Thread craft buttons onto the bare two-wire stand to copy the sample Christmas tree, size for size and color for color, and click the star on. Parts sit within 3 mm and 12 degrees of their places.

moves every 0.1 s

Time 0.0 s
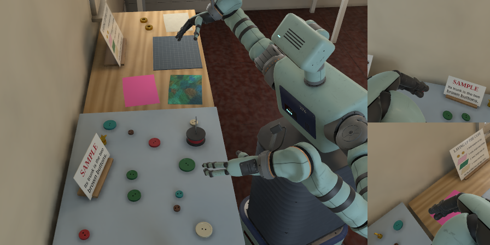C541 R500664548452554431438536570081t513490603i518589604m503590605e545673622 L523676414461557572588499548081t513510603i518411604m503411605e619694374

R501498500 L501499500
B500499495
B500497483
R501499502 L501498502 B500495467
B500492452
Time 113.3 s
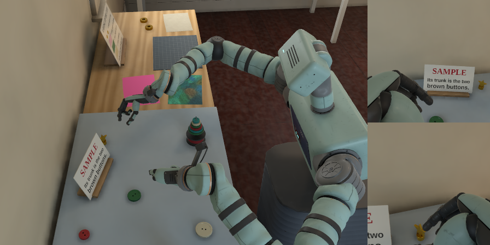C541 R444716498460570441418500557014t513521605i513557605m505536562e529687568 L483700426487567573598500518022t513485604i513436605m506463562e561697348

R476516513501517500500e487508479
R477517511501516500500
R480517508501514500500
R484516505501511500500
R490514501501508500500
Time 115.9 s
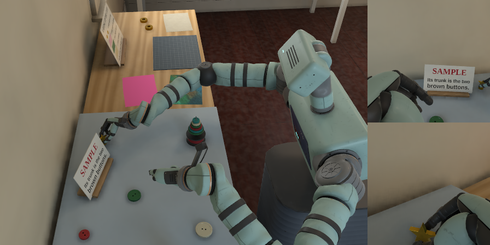C541 R424739498445572458440500580007t513525605i513554605m505536562e520700545 L483700426487567573598500518022t513485604i513436605m506463562e561697348

Rt500505500i500495500
Rt500505500i500495500
Rt500505500i501494500
Rt500505500i501494500
Rt500506500
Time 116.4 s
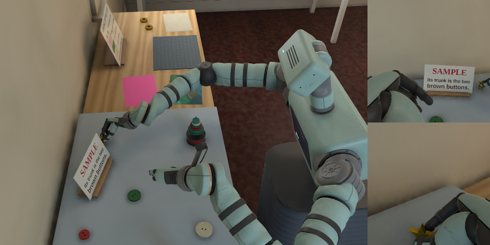C541 R424739498444572458440500580000t513531605i514547606m505536562e520700545 L483700426487567573598500518022t513485604i513436605m506463562e561697348

Rt500504498i500495498
Rt500506497i501494497m500500498
Rm500500497
hold
Rm500500497
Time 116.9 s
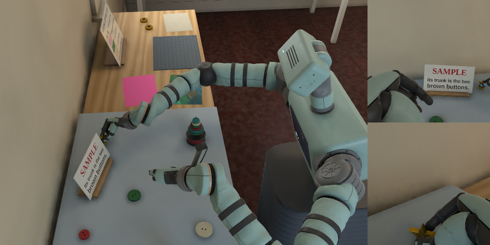C541 R424739498445572458440500580000t513532604i514547605m505536560e520700545 L483700426487567573598500518022t513485604i513436605m506463562e561697348

hold
hold
Rm500500498
hold
R502498500
hold
R502498500
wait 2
R502490501e499494497
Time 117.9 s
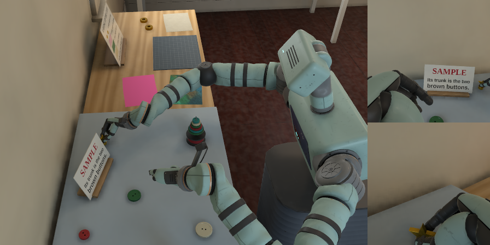C541 R424738498445572458440500580000t513532604i514547605m505537557e520700545 L483700426487567573598500518022t513485604i513436605m506463562e561697348

R503480501500499500500e499489500
R508467501500496500500e501484508
R513458502500492500500e504480517
R521454502500490500500t502505498m500501499
R528454503500489500500
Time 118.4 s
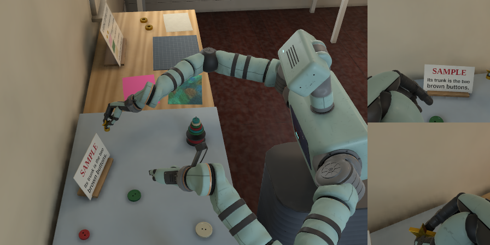C541 R431719498450572452431500572000t513532604i514546605m505537556e522690554 L483700426487567573598500518022t513485604i513436605m506463562e561697348

R533457503500488499500
R537461503500488499500
R541465503500487500500
R544468503500486500500e521483528
R546473503500486499500e524483528
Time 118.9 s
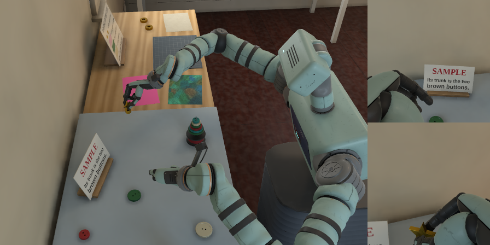C541 R452700500462572442416499554000t514532604i514546605m505538556e532680571 L483700426487567573598500518022t513485604i513436605m506463562e561697348

R549478503500486499500
R551483503500486499500
R551487503500487499500
R552491503499487499500
R553496503500486499500
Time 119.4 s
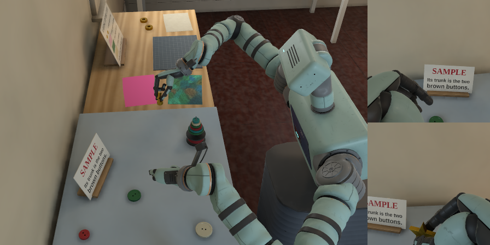C541 R477693501475571435406499535000t514532604i514546605m505538556e548674585 L483700426487567573598500518022t513485604i513436605m506463562e561697348

R553503503500487499500
R551508503500488499500
R548516502500488499500
R542522502500489499500
R530524502500491499500t500505499
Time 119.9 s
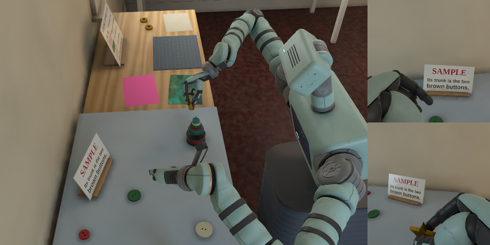C541 R505702503491572431401499513000t514532604i514546605m505538556e567672596 L483700426487567573598500518022t513485604i513436605m506463562e561697348

R518524501500494499500
R509518500500496499500
R503510500
R501504500
R502500500500500499500
